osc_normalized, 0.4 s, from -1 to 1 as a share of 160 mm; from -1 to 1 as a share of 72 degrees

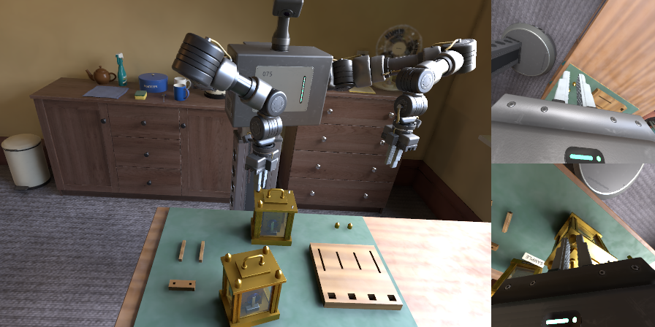R 382 -130 180, 0 0 -100, -61 80 0, 14. L 380 340 238, 0 0 -100, 99 17 0, 14. Base. Camera 1220 -407 765, -84 22 -50, 22 97 7

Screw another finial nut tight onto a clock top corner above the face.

[0.000, 0.002, 0.001, 0.000, 0.000, -0.004, 0.47, 0.000, 0.000, 0.000, 0.000, 0.000, 0.000, 0.74, 0.000, 0.000, 0.000]
